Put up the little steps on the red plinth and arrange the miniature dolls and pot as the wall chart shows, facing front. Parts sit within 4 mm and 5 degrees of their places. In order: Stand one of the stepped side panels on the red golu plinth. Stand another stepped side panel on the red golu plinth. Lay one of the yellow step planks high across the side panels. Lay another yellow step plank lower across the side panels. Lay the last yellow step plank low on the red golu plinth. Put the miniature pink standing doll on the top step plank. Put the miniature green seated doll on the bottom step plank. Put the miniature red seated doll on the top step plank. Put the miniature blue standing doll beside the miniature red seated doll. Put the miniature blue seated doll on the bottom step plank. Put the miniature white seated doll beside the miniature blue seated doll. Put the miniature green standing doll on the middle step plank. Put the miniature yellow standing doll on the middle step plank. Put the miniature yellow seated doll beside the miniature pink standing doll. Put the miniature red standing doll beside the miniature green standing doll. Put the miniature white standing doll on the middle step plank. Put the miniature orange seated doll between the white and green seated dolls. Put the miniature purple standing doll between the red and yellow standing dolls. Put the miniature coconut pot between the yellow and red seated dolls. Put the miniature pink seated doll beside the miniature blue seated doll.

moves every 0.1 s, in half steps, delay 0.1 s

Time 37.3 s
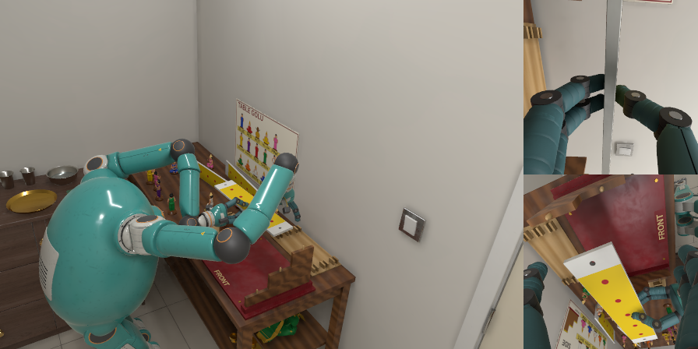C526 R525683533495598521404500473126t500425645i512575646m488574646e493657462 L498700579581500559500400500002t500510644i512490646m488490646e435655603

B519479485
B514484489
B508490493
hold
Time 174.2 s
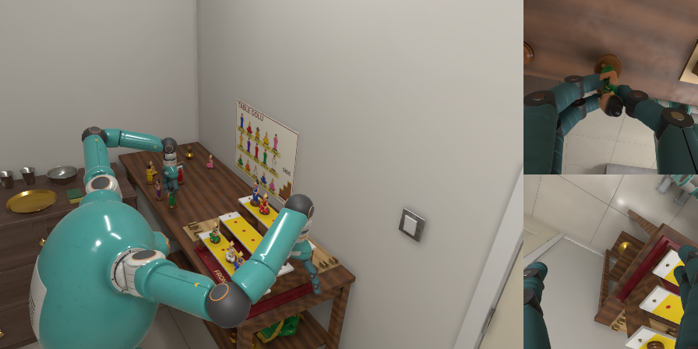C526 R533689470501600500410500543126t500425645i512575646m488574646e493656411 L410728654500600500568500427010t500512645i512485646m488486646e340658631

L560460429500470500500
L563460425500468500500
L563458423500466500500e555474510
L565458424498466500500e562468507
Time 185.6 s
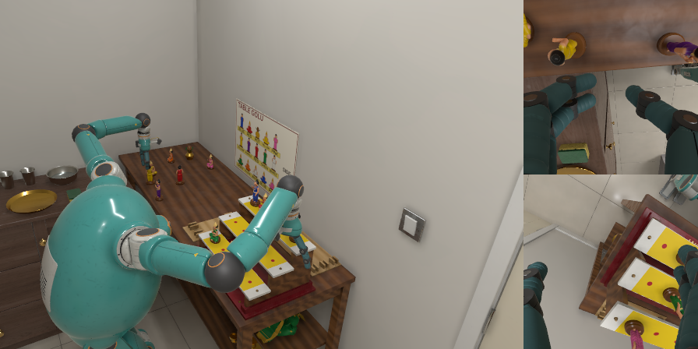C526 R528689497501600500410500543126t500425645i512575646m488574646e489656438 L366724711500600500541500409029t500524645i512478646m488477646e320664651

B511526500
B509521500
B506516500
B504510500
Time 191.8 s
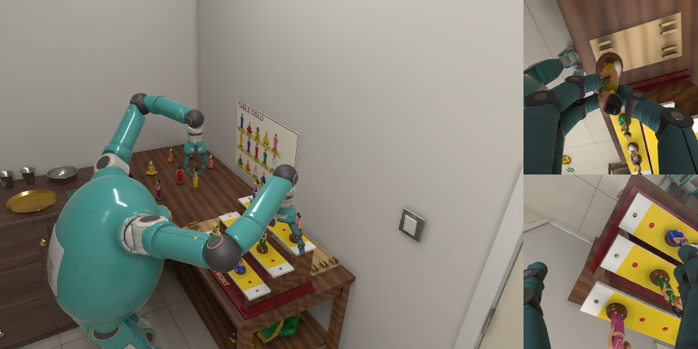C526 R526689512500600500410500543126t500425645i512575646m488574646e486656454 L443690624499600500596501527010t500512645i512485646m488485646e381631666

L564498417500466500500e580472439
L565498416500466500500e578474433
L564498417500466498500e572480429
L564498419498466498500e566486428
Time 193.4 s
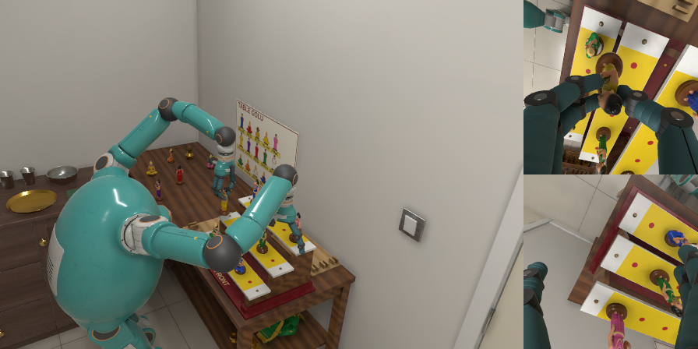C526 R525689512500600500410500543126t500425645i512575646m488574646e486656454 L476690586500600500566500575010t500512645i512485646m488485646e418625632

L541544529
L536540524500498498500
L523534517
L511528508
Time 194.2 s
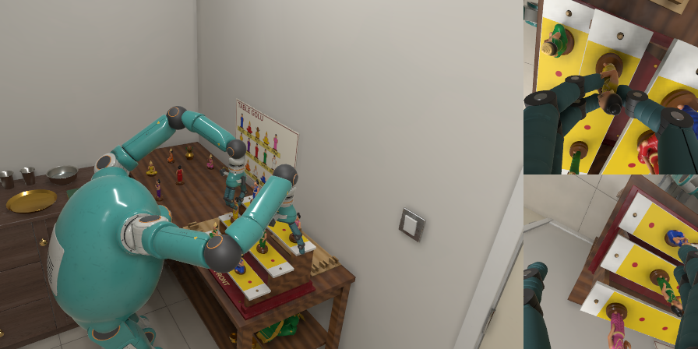C526 R526689512501600500410500543126t500425645i512575646m488574646e486656454 L486705593501600500565499576010t500512645i512485646m488485646e424633634

hold
Lt500495498i500504498m500504498
Lt500500501i500501500m500501500
Lt500502500i500498500m500498500
Lt500503500i500497500m500497500
L500502500t500503499i500496500m500496500
Lt500509500i500492500m500492500
Lt500509500i500495500m500495500
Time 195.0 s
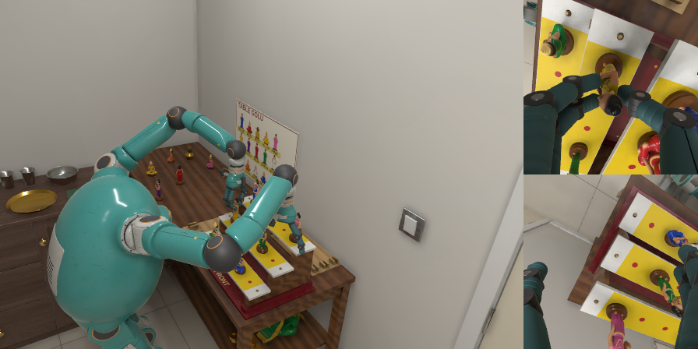C526 R526689512500600500410500543126t500425645i512575646m488574646e486656454 L486705593501600500565499576017t500516645i512482646m488482646e424633634

hold
Lt500503500i500499500m500499500
hold
L500492500
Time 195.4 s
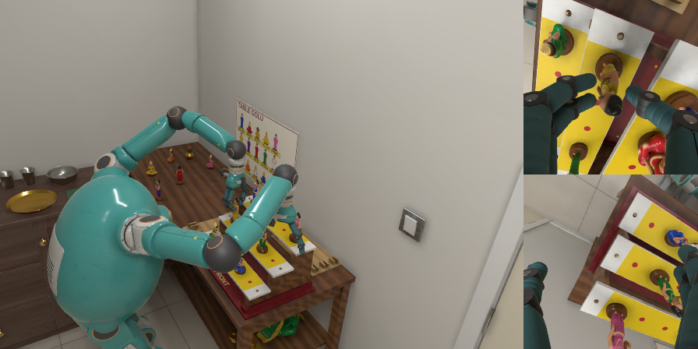C526 R526689512500600500410500543126t500425645i512575646m488574646e486656454 L486705593501600500565499576029t500524645i512478647m488478647e424633634

L500478500
L500456500
L500438498
L495440505500502500500
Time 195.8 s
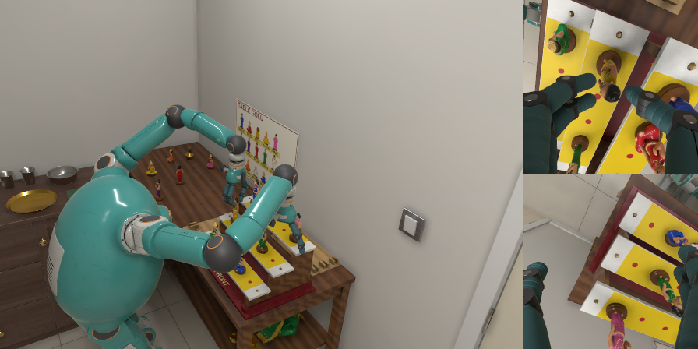C526 R526689512500600500410500543126t500425645i512575646m488574646e486656454 L486699593502600500565499576030t500524646i512477647m488477647e423632634

L487458516500506500500
L472482535500514502500
L456502554500522502500e459492551
L444514570500528500500
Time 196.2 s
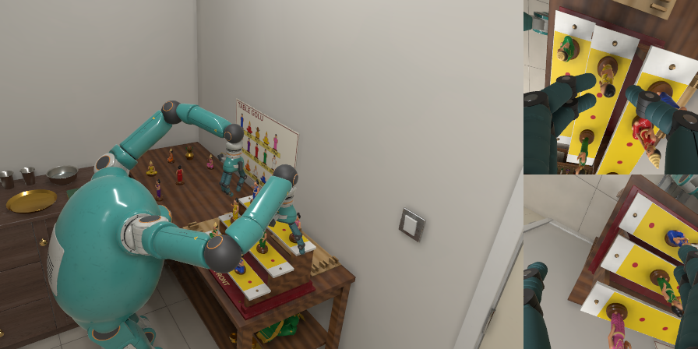C526 R526689512500600500410500543126t500425645i512575646m488574646e486656454 L482691598501600500571499571030t500524646i512477647m488477647e419629636

L436516579500530500500
L432518582500532500500
L431518584502532502500
L434518582502532502500
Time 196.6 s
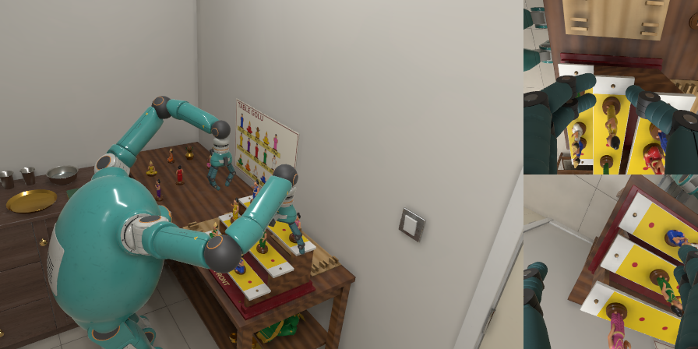C526 R526689512500600500410500543126t500425645i512575646m488574646e486656454 L466695617501600499587499550030t500524646i512477647m488477647e401631656

L434518582502532500500e425520558
L434518582500534500500e419522553
L432518582500534502500e417524546
L431522584502532502500
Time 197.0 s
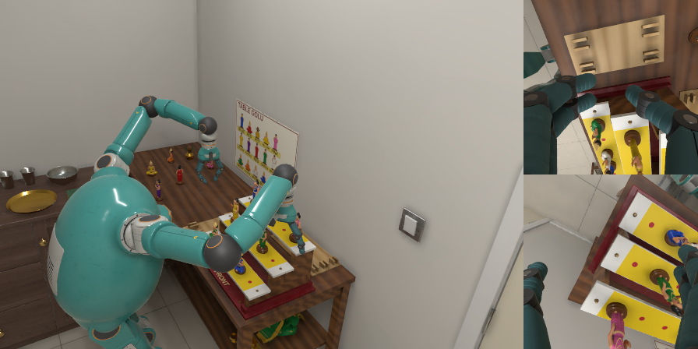C526 R525689512500600500410500543126t500425645i512575646m488574646e486656454 L451699635501600499596499527030t500524646i512477647m488477647e383636669

L434518582502532500500
L434516582502532500500
L432518582502532502500
L432518582502534502500
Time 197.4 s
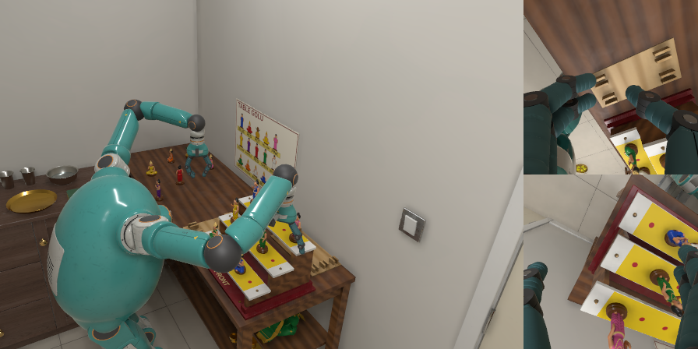C526 R526689512500600500410500543126t500425645i512575646m488574646e486656454 L439703651501600499600499506030t500524646i512477647m488477647e369642674

L434518582502534502500
L434518582500532500500
L433516584500532500500
L431516584502534500500
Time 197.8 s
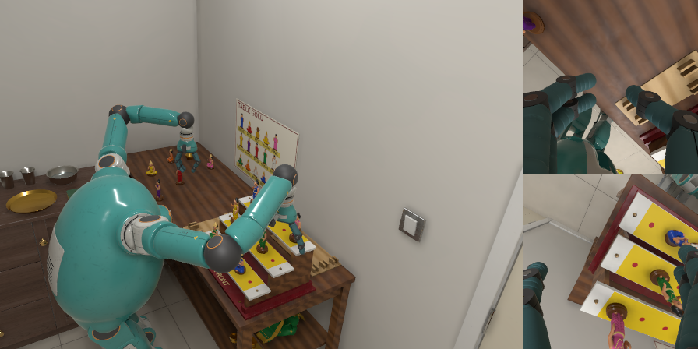C526 R526689512500600500410500543126t500425645i512575646m488574646e486656454 L424707669501600499598499481030t500524646i512477647m488477647e351650677

L432518582502534502500
L434518582502534502500
L434518582502534500500
L432518582502532500500
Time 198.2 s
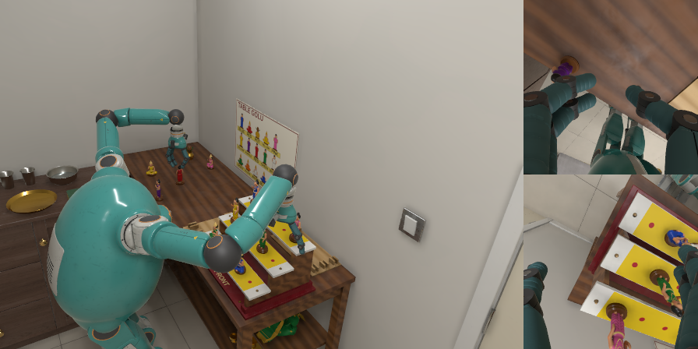C526 R526689512500600500410500543126t500425645i512575646m488574646e486656454 L409710687500600499590500457030t500524646i512477647m488477647e337655675

L432518582502532500500
L434518582502534500500
L434518582500534500500
L432518582500534502500
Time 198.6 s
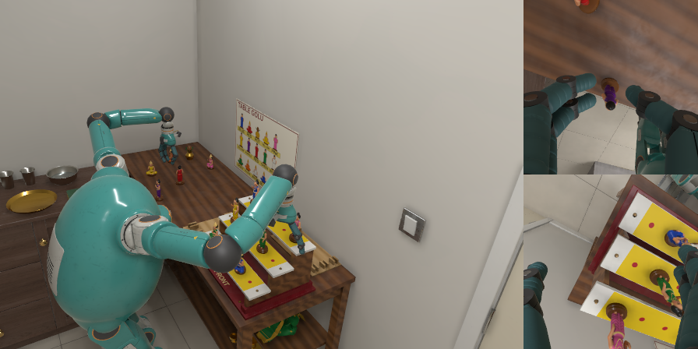C526 R526689512500600500410500543126t500425645i512575646m488574646e486656454 L395714705500600499577499437030t500524646i512477647m488477647e328658672

L432518582502534502500
L434518582502534500500
L434518582502534500500
L434518580502534500500
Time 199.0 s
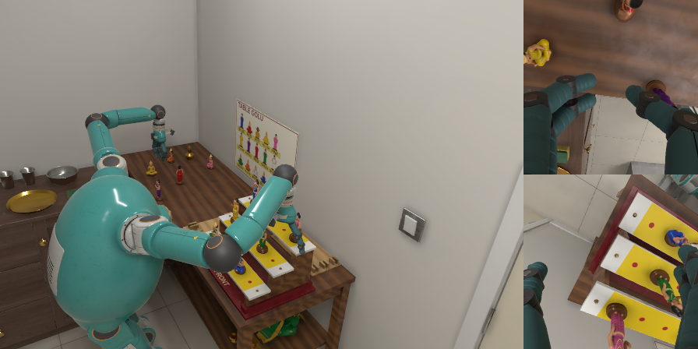C526 R526689512500600500410500543126t500425645i512575646m488574646e486656454 L380718724500600499559499419030t500524646i512477647m488477647e327659671

L434518580502534500500
L434518580502532500500
L437516577502532500500
L448512565502526500500e547502520
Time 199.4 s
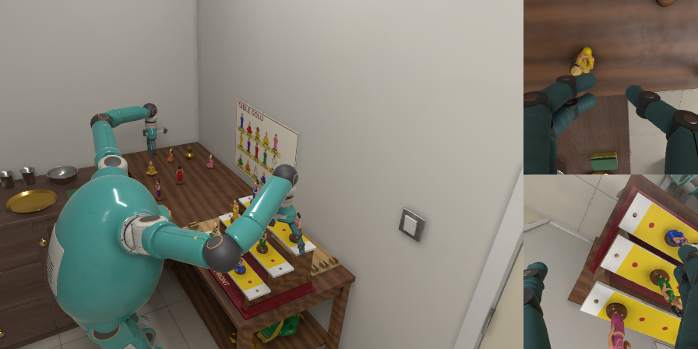C526 R526689512500600500410500543126t500425645i512575646m488574646e486656454 L366722741500600499538499408030t500524646i512477647m488477647e331660674

L464508546502518500500
L478502528502512500500
L489502512
hold
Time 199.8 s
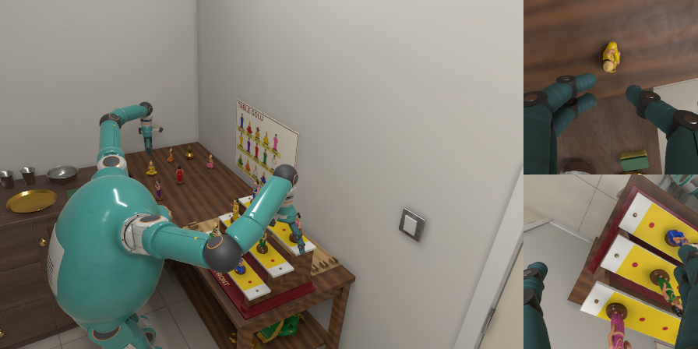C526 R526689512500600500410500543126t500425645i512575646m488574646e486656454 L359724750500600500527500404030t500524646i512477647m488477647e339660677

hold
hold
L502514500t500501500i500499500m500499500
L504532501
L506554501
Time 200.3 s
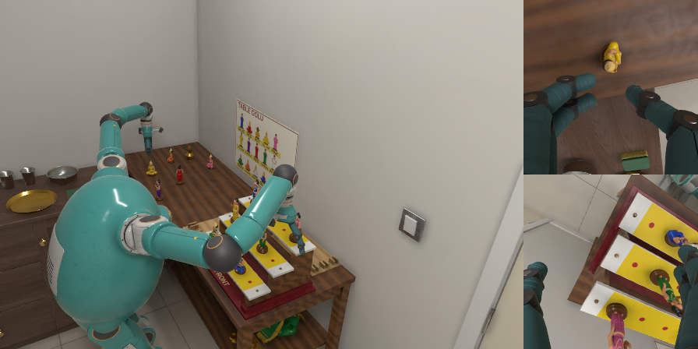C526 R526689512501600500410500543126t500425645i512575646m488574646e486656454 L359725750500600500527500404030t500524646i512477647m488477647e340661678

L508566502i500499500m500499500
L504568501
L500562502
L500550502
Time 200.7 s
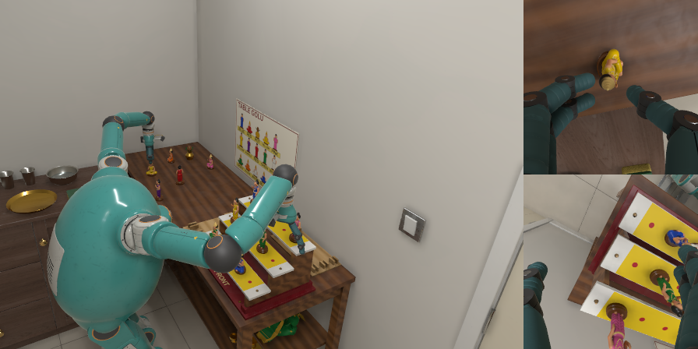C526 R526689512500600500410500543126t500425645i512575646m488574646e486656454 L360738750500600500527500404032t500525646i512476647m488476647e342664679

L500538500
L500520500
hold
hold
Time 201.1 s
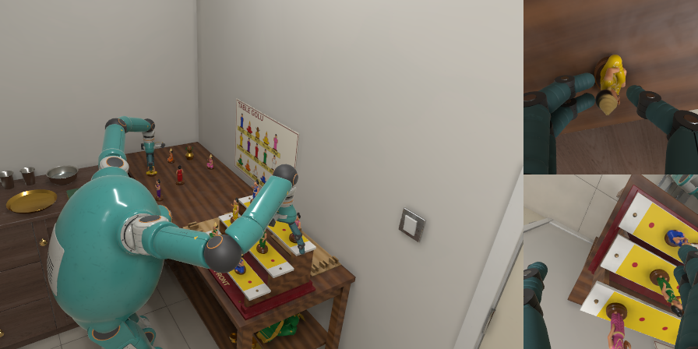C526 R526689512500600500410500543126t500425645i512575646m488574646e486656454 L360747750500600500527500404032t500525646i512476647m488476647e344666680

hold
Lt500495500i500505500m500505500
hold
Lt500495500i500505500m500505500
Lt500495500i500505500m500505500
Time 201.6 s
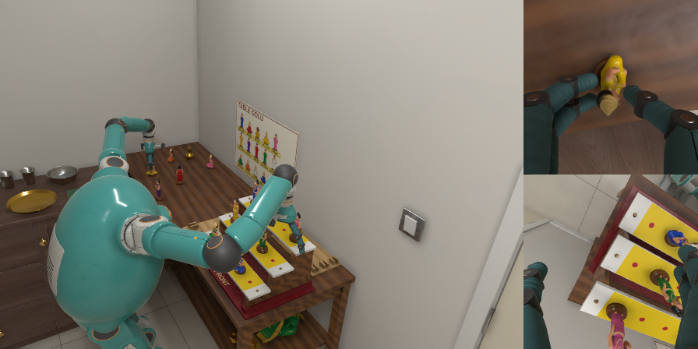C526 R526689512500600500410500543126t500425645i512575646m488574646e486656454 L360746750500600500527500404024t500521646i512480647m488480647e344666680

Lt500495500i500505500m500505500
Lt500495500i500505500m500505500
Lt500495500i500505500m500505500
Lt500495500i500505500m500505500
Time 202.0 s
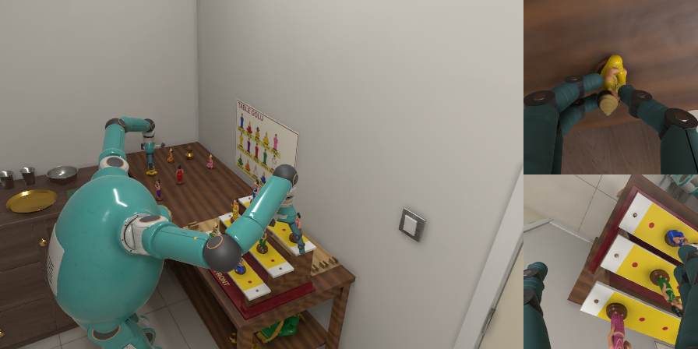C526 R526689512500600500410500543126t500425645i512575646m488574646e486656454 L360746750500600500527500404013t500515646i512485647m488485647e344666680

Lt500495500i500505500m500505500
Lt500497499i500502499m500502499
Lt500493497i500504498m500505498
Lt500490495i500507497m500508496
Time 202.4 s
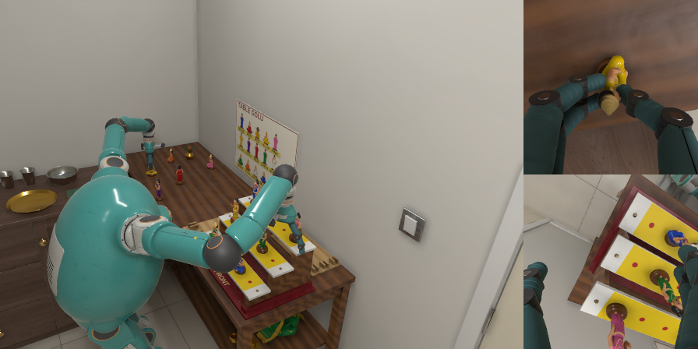C526 R526689512500600500410500543126t500425645i512575646m488574646e486656454 L360746750500600500527500404009t500513646i512487647m488487647e344666680

L500492500t500490495i500507497m500509496
L500478500t500489495i500508497m500510496
L505458495t500490496
L511440486500502500500
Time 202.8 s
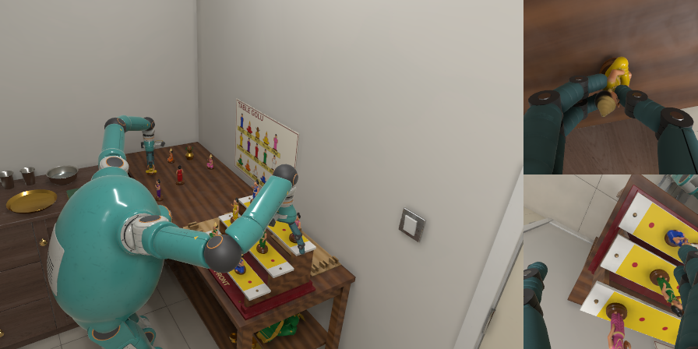C526 R526689512500600500410500543126t500425645i512575646m488574646e486656454 L360743750500600500527500404006t500511645i512489646m488487647e343666680

L525438470500506500500
L544452448500510500500
L557466432500514500500
L565468424500516500500
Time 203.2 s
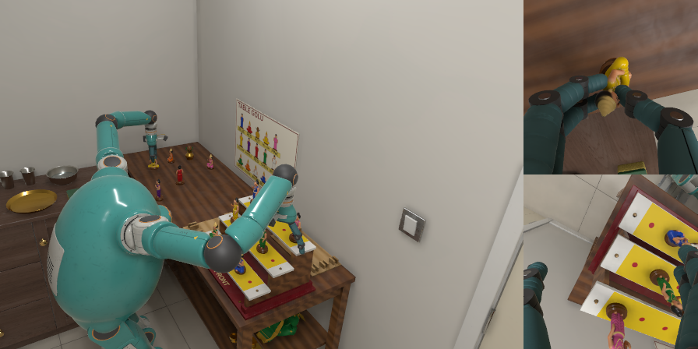C526 R526689512500600500410500543126t500425645i512575646m488574646e486656454 L367732742500600501521501402006t500512645i512489646m488487647e335661676

L567466422498516500500
L568466420498516500500
L568468420498516500500
L568468420498516500500
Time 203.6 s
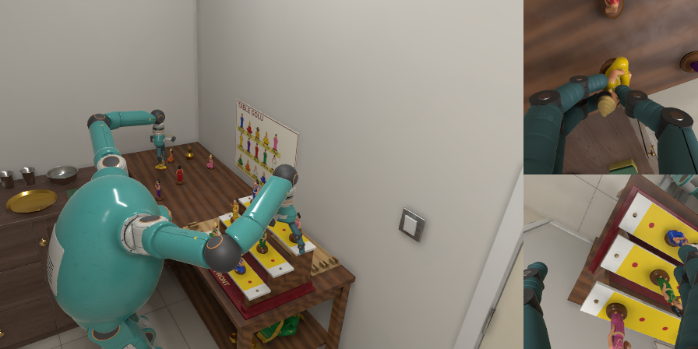C526 R526689512500600500410500543126t500425645i512575646m488574646e486656454 L382724725500600501509501400006t500512645i512489646m488487647e328660672

L567466422498514500500
L567466422498516500500
L568466420500516500500
L568466420500516500500
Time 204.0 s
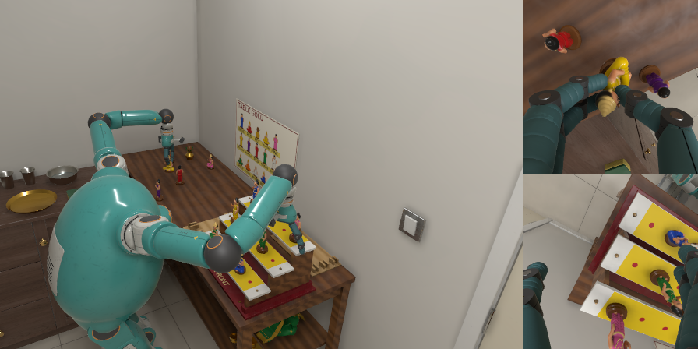C526 R526689512500600500410500543126t500425645i512575646m488574646e486656454 L396717707500600500497500400006t500512645i512489646m488487647e329658672

L567466422498516500500
L567468422498516500500e541480509
L568468420498516500500
L571462417500516500500
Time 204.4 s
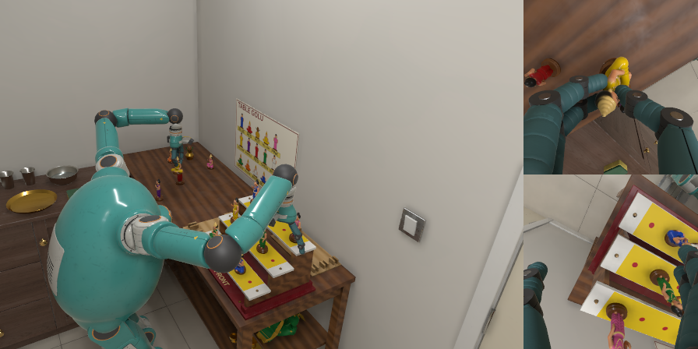C526 R526689512501600500410500543126t500425645i512575646m488574646e486656454 L410710691500600500486500401006t500512645i512489646m488487647e336656674

L568466418500516500500
L567466422498516500500
L567466422498514500500
L567466422498514500500e572466497
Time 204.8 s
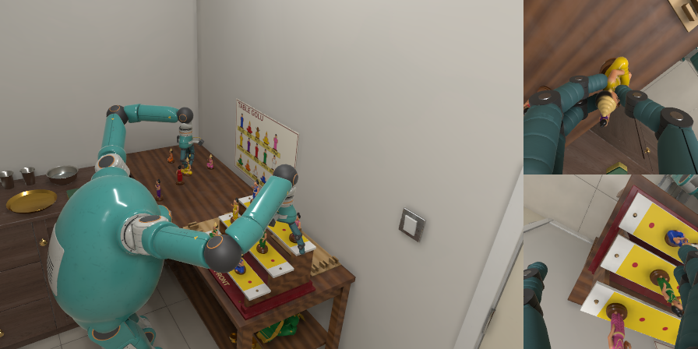C526 R526689512500600500410500543126t500425645i512575646m488574646e486656454 L427702671500600500473500404006t500512645i512489646m488487647e353648676

L568466420498516500500e577464492
L568466420500516500500e578466488
L567466422500516498500e579466482
L567468422500516500500e578468478
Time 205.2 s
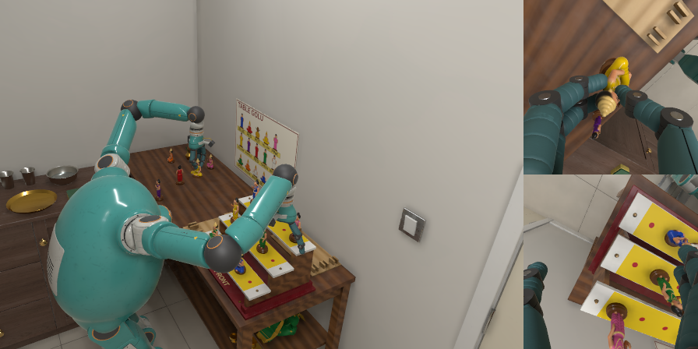C526 R526689512500600500410500543126t500425645i512575646m488574646e486656454 L442694653500600501461500408006t500511645i512489646m488487647e370641674

L568466420498516500500e584470471
L566468420498516500500e578474467
L565466422500516498500i500506498m500511496e580474460
L567464422500516498500e577476455
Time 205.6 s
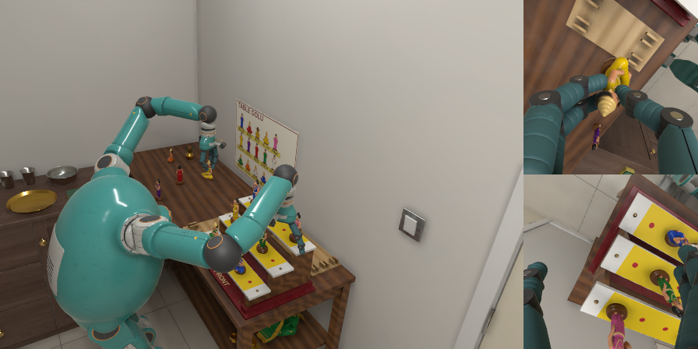C526 R526689512500600500410500543126t500425645i512575646m488574646e486656454 L456687636500600500450500413006t500511645i512489646m488487647e388634666

L567466422500516500500e579478447
L565468422500516500500e580482441
L566466420500516500500e572486438
L568464420498516498500e572488431
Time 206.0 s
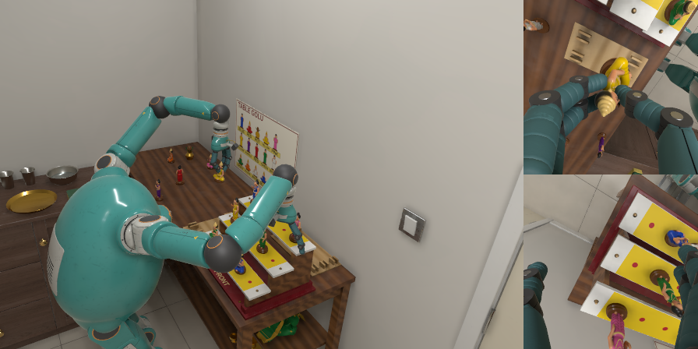C526 R526689512501600500410501543126t500425645i512575646m488574646e486656454 L471679619500600500440500420006t500512645i512489646m488487647e405630653

L565468424498514500500e571494427
L563466425500514498500e564494421
L552476439500512500500e554500430
L535482458500508500500
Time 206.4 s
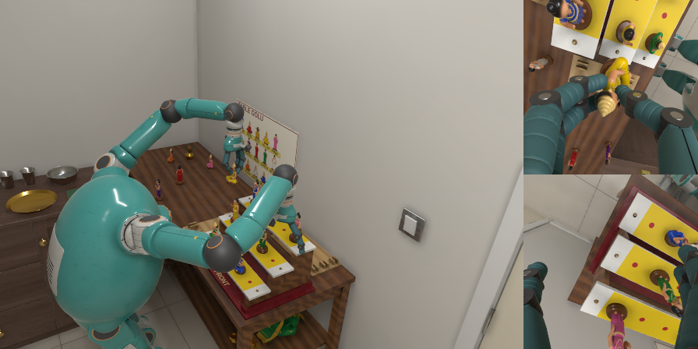C526 R526689512500600500410500543126t500425645i512575646m488574646e486656454 L483674604500600500433500426006t500512645i512489646m488487647e416629641

L519490477500504498500
L508496491500502498500
hold
hold
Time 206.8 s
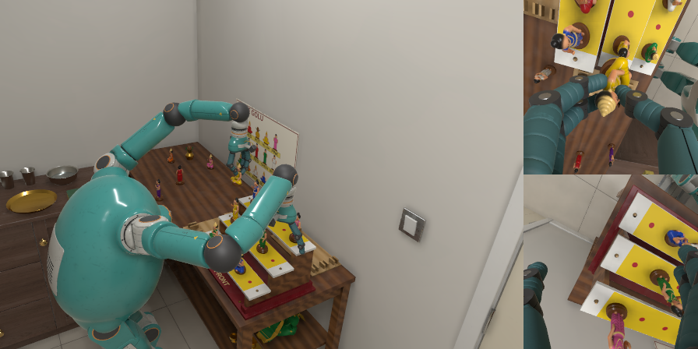C526 R526689512500600500410500543126t500425645i512575646m488574646e486656454 L487672600500600500431500428006t500512645i512489646m488487647e421629633

hold
B500498498
B501493492
B502486484
B503479476
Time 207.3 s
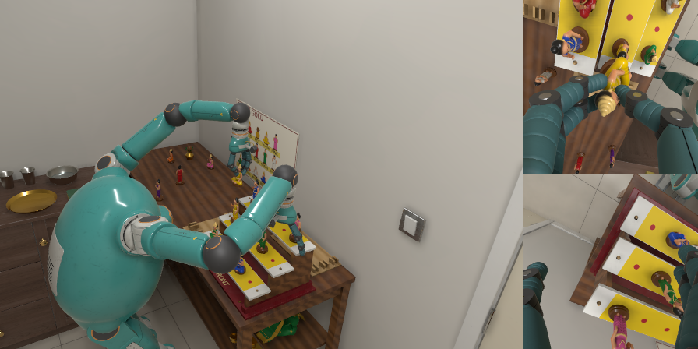C526 R526689507501600500411501545126t500425645i512575646m488574646e486656449 L489672596500600500429500430006t500512645i512489646m488487647e425629630

B503473470
B503469465
B503468463
B503468463
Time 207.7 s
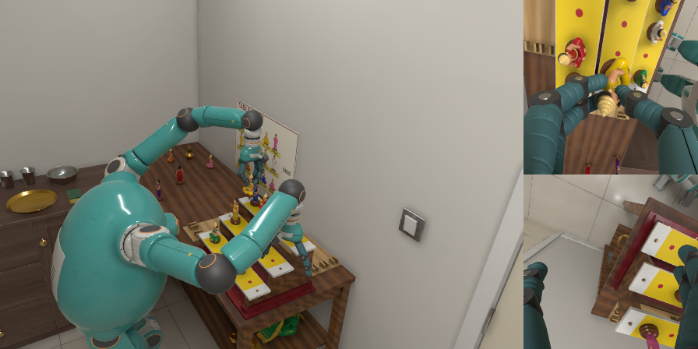C526 R529689486501600500415500553126t500425645i512575646m488574646e484656435 L500672577500600500423500436006t500512645i512489646m488487647e437629620

B503469465
B503472468
B503477474
B502484481
